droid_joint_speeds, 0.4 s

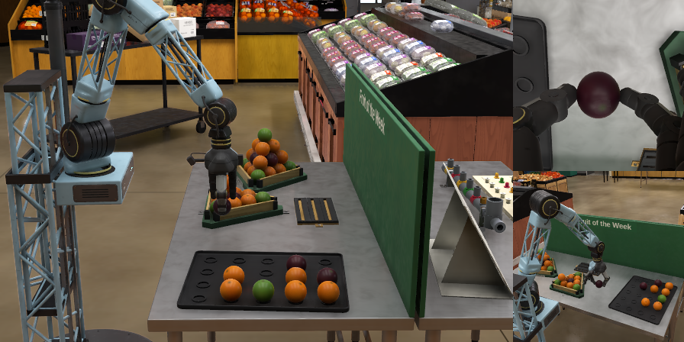R joints 47 17 22 128 -11 37 -106, 491 -230 126, 0 -1 -100, 4 100 -1, 48, tips 0 -37 176, 30 98 175, 0 35 178, -30 94 176. Torso joints 487. Base. Camera 487 -2325 845, 5 96 -28, 100 -5 -1

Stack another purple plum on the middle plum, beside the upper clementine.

[-0.36, -0.12, 0.12, 0.07, 0.04, 0.05, 0.46, 0.78, 0.000, 0.000, 0.000, 0.000, 0.000, 0.000, 0.000, 0.000, 0.000, 0.000, 0.000, 0.000, 0.000, 0.000, 0.000, 0.000]
